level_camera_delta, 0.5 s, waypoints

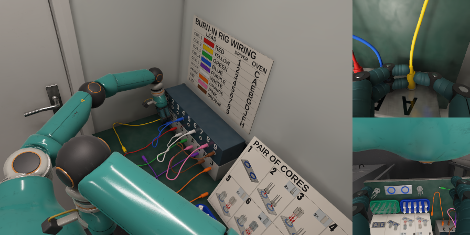R -108 514 231, 0 100 0, -52 0 85, 126, tips 0 -75 146, 12 74 147, -12 74 147. L -14 804 939, 19 98 -5, -44 13 89, 5, tips 0 12 129, 12 -10 130, -12 -11 131. Base. Camera 840, 4 64 76, 100 -6 0

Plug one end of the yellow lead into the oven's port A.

R500499500500500500500 L501500501500500500515t500508501i500492501m500493500 B500500500
